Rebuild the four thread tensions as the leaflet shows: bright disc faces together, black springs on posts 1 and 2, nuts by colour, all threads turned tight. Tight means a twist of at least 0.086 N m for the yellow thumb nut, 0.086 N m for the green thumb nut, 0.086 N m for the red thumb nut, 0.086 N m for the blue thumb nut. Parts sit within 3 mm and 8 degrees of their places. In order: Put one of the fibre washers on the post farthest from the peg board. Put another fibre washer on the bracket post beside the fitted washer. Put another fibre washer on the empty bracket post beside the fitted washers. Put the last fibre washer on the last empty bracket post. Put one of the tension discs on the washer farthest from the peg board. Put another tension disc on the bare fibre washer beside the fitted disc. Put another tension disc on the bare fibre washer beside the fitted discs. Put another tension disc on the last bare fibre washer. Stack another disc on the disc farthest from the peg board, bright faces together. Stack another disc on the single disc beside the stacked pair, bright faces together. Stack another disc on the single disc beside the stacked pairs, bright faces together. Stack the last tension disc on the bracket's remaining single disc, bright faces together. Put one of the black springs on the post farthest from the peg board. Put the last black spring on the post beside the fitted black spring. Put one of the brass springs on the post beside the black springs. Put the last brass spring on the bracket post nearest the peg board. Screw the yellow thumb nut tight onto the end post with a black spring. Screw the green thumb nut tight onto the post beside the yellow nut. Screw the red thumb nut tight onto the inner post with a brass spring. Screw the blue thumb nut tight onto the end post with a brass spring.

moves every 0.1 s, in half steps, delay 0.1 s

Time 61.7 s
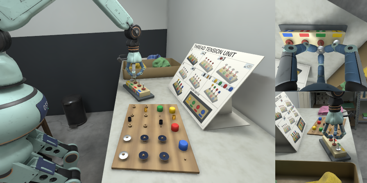C525 R493565442500600500507500600021t500480632i516509632m485509632e435446410

R498504499
R500506500
R500510500
R502512501
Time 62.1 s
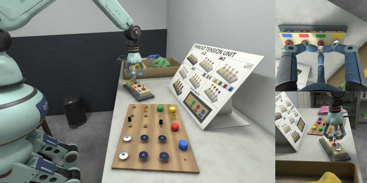C525 R493566442500600500507500600021t500480632i516509632m485509632e435446410

R502510501
R502506501
hold
hold
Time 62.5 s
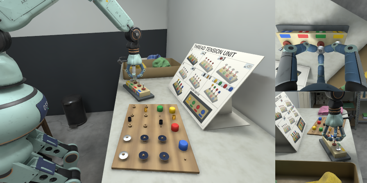C525 R493568442500600500507500600021t500480632i516509632m485509632e436447410

hold
R500510500
R500520500
R500526500
R500528500
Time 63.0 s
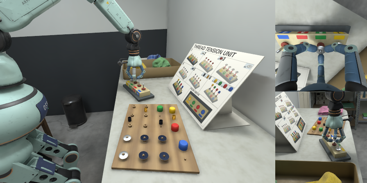C525 R493571442500600500507500600021t500480632i516509632m485508632e437450411

R500522500
R500512500
R500506500
hold
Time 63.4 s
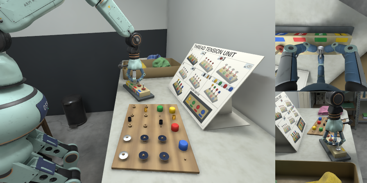C525 R493574442500600500507500600021t500480632i516509632m485508632e438452412

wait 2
Rt500501499i499499499m501499499
Rt500500501i499500500m501500500
Rt500498500i502501500m498501500
R500498500t500495500i504502500m496502500
R500486500t500492501i508504500m492505500
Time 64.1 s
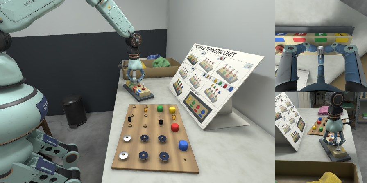C525 R493575442500600500507500600022t500479632i516509632m484509632e438452412

R498474499t500495500
R499458497
R499448494500498500500
R499456478500494500500
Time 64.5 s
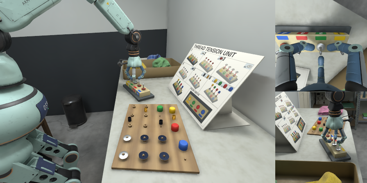C525 R493569442500600500507500600037t500473632i523513632m477513632e436448410

R498472454500492500500
R496486424500492500500
R493496399500492500500
R492502384500492500500
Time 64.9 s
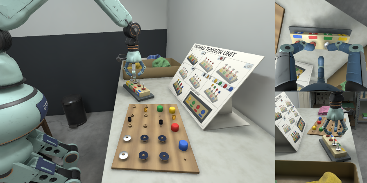C525 R493562432500600500501500600038t500473632i524513632m477513632e434441404

R493504380499492502500
R494508378497492501500
R494512378498492499500
R493514380500492500500
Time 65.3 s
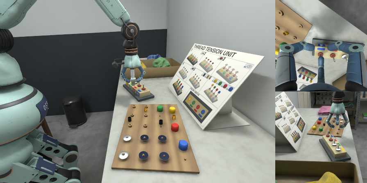C525 R491563406500600500495500600038t500473632i524513632m477513632e434436392

R493512380499492502500
R492514381497494501500
R492516381498494499500
R493518380498492499500
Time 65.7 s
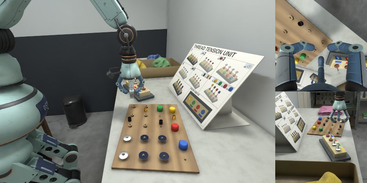C525 R490566379500600500489499599038t500473632i524513632m477513632e436435380

R493520380497492501500
R493522383497492501500
R494524385498492499500
R494526397500492500500
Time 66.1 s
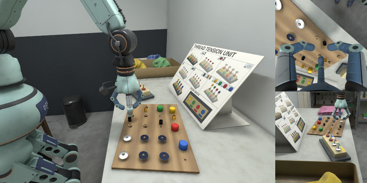C525 R488570353500600500483500599038t500473632i524513632m477513632e438437366

R496526417500492500500
R497526448498494499500
R499522476
R498514492497498501500
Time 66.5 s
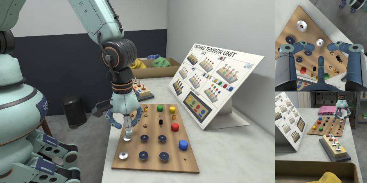C525 R487577334500600501477500597038t500473632i524513632m477513632e441443355

hold
R502502501
hold
hold
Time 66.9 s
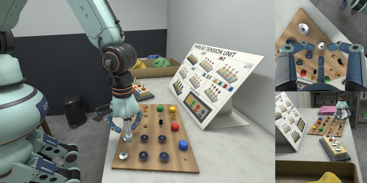C525 R487578333500600500477500597038t500473632i524513632m477513632e441444355

R500500500
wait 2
R499508502
R498518503
R499524502
R500524500
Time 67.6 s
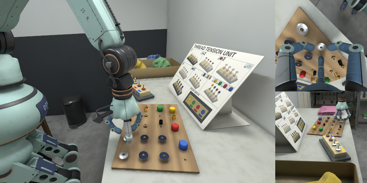C525 R487580334500600499477500597038t500473632i524513632m477513632e442445355

R500518500
R500510500
hold
hold
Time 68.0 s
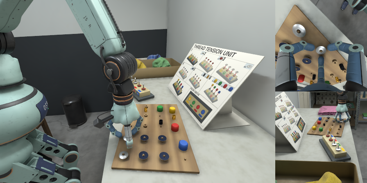C525 R487584334500600500477500597038t500473632i524513632m477513632e444448354

hold
Rt500506500i496498500m504498500
hold
Ri496498500
Rt500503500i496498500m504498500
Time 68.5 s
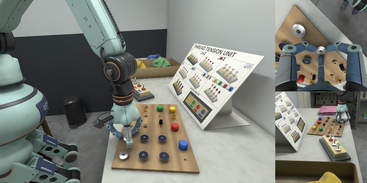C525 R487584334500600499477500597030t500478632i521511632m479512632e444448354

Ri496498500m504498500
Rt500503500i496498500m504498500
Rt500503500i496498500m504498500
Rt500499500i499500500m500499500
Rt500501499i497498498m503498498
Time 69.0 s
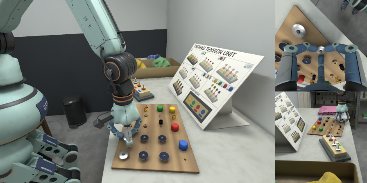C525 R487584334500600499477500597023t500480633i517510633m483510633e444448354

Rt500502498i496498497m504497497
R500496500t500503498i495497497m505497497
R500482500m504498498
R502472508501502498500
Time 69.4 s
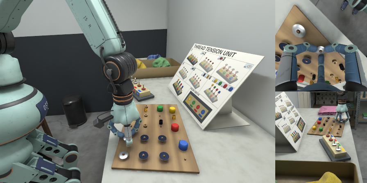C525 R487584334500600499477500597022t500480632i516509632m484509632e444448355

R504468524t500503499
R506468551502504501500
R509468584502508501500
R513470607500510500500
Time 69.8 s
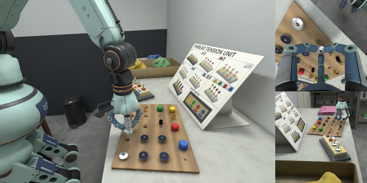C525 R488577340500600500479500598021t500480632i516509632m484509632e441443358

R517472617500510500500
R518472622502510501500
R517474624502510501500
R515476623500510500500
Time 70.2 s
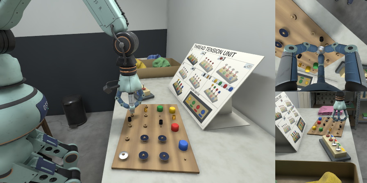C525 R491570368500600500487500599021t500480632i516509632m484509632e438437376

R516478626500510500500
R516478626502510501500
R517480624503510499500i497497498
R518482622503510499500
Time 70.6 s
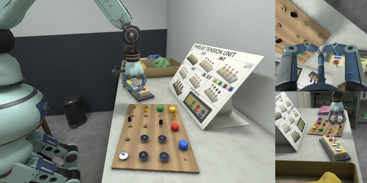C525 R494565393500600499494501600021t500480632i516509632m484509632e437437386

R517484627502510501500
R515490616502510501500
R512498597501510498500
R509506569501508498500
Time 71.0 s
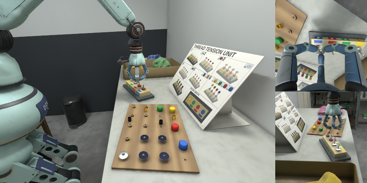C525 R498562422500600500503500600021t500480632i516509632m485509632e436442401

R506514539502506501500
R504516517502506501500
hold
R500502500501500498500
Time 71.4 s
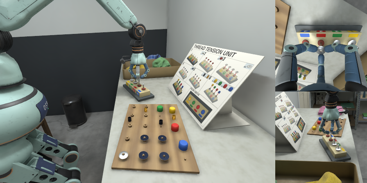C525 R499564430500600500508500600021t500480632i516509632m485509632e438445404

hold
R498502499
Rt500503498i497496498m503497498
hold
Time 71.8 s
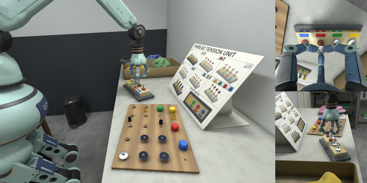C525 R499565430501600500508500600021t500480632i516509632m485509632e438445404

hold
R501502498
hold
R500506500
R500510500
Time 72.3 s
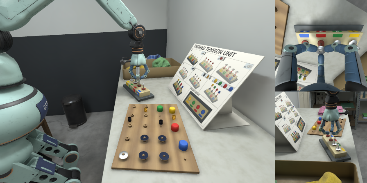C525 R499565429501600500508500600021t500480632i516508632m485509632e438445404

R500512500
R502512501
hold
Rm502498499
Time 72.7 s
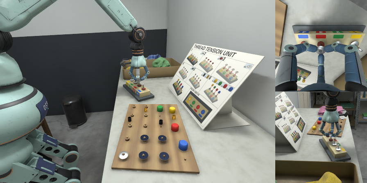C525 R499568430500600500508500600021t500480632i516508632m485509632e439447404

hold
hold
R500510500
R500520500
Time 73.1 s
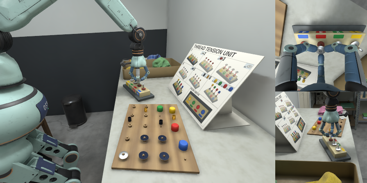C525 R499568430501600500508500600021t500480632i516508632m485509632e439447404

R502528501
R500530500
R500522500
R500512500
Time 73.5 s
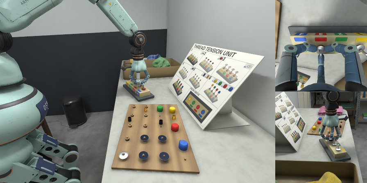C525 R499574430500600500508500600021t500480632i516508632m485509632e441451405

R500506500
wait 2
Rt500502499i499498499m501499499
Rt500501500i499500500m501500500
R500502500500498500500t500498500i502501500m498501500
R500500500t500495500i504502500m496502500
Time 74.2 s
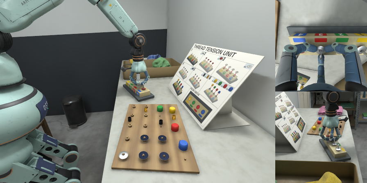C525 R499575430501600500507500600022t500480632i516509632m485509632e441451405

R500490500t500491501i508505500m492505500
R500474500499502502500t500494500
R499456497t500498500
R500448493i501501501m498501501
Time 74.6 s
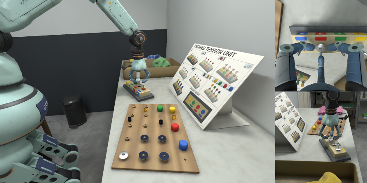C525 R499571430500600500508500600037t500473632i523513632m478513632e440450405

R496458472
R494474446
R491488416
R485496392
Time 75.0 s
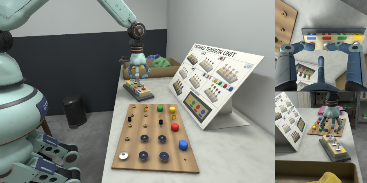C525 R498563418500600500508500600038t500473632i523513633m476514633e437441398

R485502382
R485506377
R484508374
R484510374
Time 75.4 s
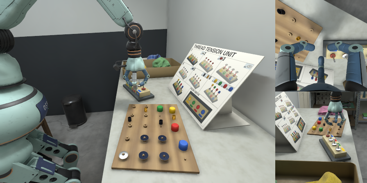C525 R495563395500600500508500600038t500473632i523513633m476514633e436437389

R484512374
R485514377
R484516374
R484516379
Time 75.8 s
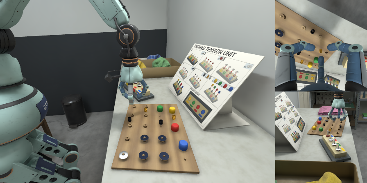C525 R492566367500600501508499600038t500473632i523513633m476514633e437436375

R483518376
R486518376
R486520380
R486522383
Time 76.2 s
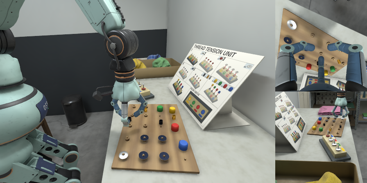C525 R488570340500600501508499600038t500473632i523513633m476514633e438438361

R486526394
R490526414
R495526445
R495522473
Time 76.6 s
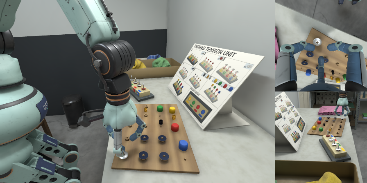C525 R486576318500600500508500600038t500473632i523513633m476514633e439444348

R498514492
R501506498
hold
hold
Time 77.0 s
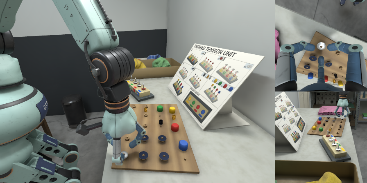C525 R485578316500600500508500600038t500473632i523513633m476514633e440447345

R499502502
hold
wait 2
R498506499
R497516501
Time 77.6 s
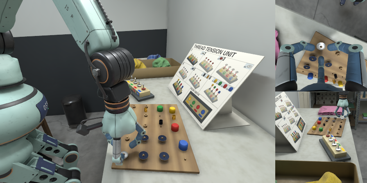C525 R485579316500600500508500600038t500473632i523513633m476514633e441447345

R497522501
R500524500
R500516500
R500510500
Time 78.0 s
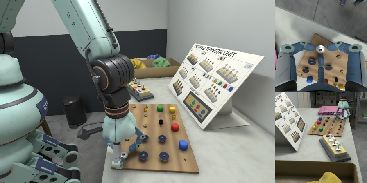C525 R485583316500600500508500600038t500473632i523513633m476514633e442450344

hold
hold
hold
Rt500505501i495497500m505497500
hold
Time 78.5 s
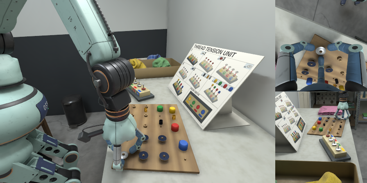C525 R485584316500600500508500600036t500474632i522513633m477513633e442450344

Rt500505500i495497500m505497500
Rt500503500i495497500m505497500
Rt500503500i495497500m505497500
Rt500503500i495497500m505497500
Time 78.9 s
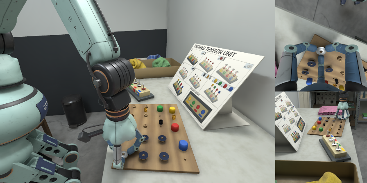C525 R485584316500600500508500600024t500479633i517509633m483510633e442450344

Rt500500499i498499498m502499498
Rt500502497i495498496m505497496
R500496500
R500484500
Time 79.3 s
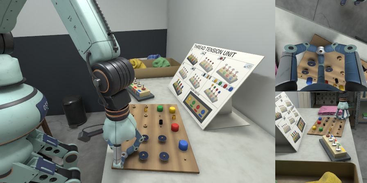C525 R485584316500600500508500600021t500480632i515508632m484509632e442450344

R500474507m503498498
R503470518
R508470543501500498500i497498498
R515472571
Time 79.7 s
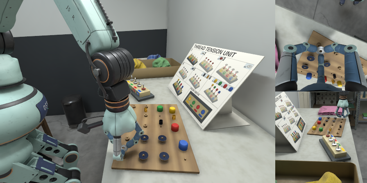C525 R485578319500600500508500600021t500480632i515508632m484509632e441447346

R520472593
R522472608
R524474616
R524476616502500501500
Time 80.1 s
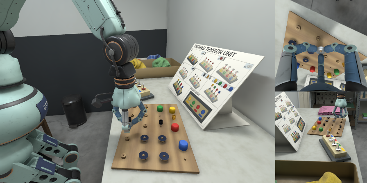C525 R490572341501600500508500600021t500480632i515508632m484509632e440441358

R523478614
R524480616
R524480616
R524480616
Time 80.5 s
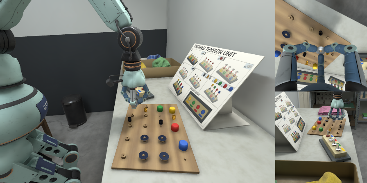C525 R495567367500600500508500600021t500480632i515508632m484509632e439438372

R524482616
R524484616
R524486616
R524488616
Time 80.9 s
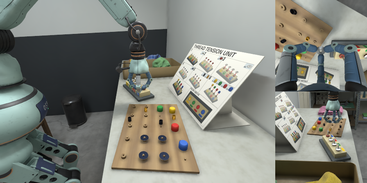C525 R500563392500600500508500600021t500480632i515508632m484509632e438439384

R520494607
R516500588
R512506560
R508514533
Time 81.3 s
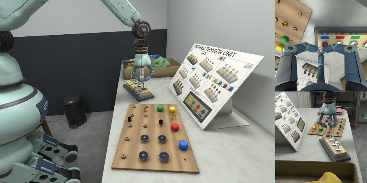C525 R504562414500600500508500600021t500480632i515508632m484509632e439443395

R503514514
R502508504
R500504500
hold
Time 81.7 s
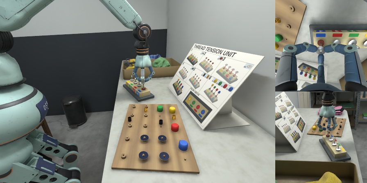C525 R505565417500600500508500600021t500480632i515508632m484509632e441446397

hold
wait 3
R498502499
R497504501
R497506501i498497499
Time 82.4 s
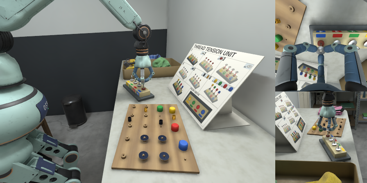C525 R505565417500600501508499600021t500480632i515508632m484509632e441446397

R500506500
R502508501
R502510501
hold
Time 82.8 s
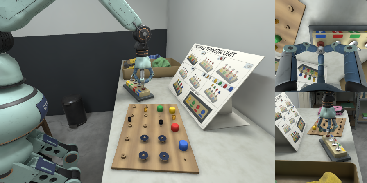C525 R505567417500600501508499600021t500480632i515508632m485508632e441447398

hold
R500500500
hold
R500502500
R500510500
R500518500m502498499
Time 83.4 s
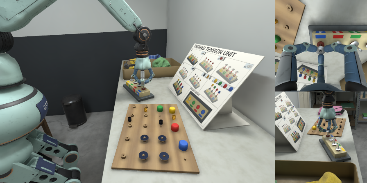C525 R505568417500600501508499600021t500480632i515508632m485508632e441447398

R500526500
R500530500
R500522500
R500512500
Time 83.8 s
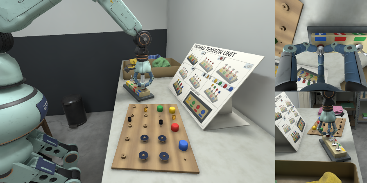C525 R505573417500600501508499600021t500479632i515507632m485508632e443451398

R500504500
R500502500
hold
hold
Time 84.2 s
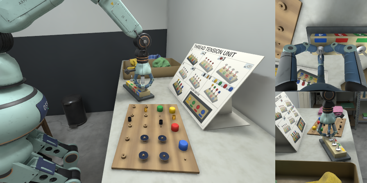C525 R505575417500600501508499600021t500479632i515507632m485508632e444452399

Rt500501499i498498498m501498499
R500500500500498500500t500501500i499499500m500499500
Rt500499500i501501500m499501500
R500498500t500497500i503502500m497502500
R500486500t500494500i505503500m495503500
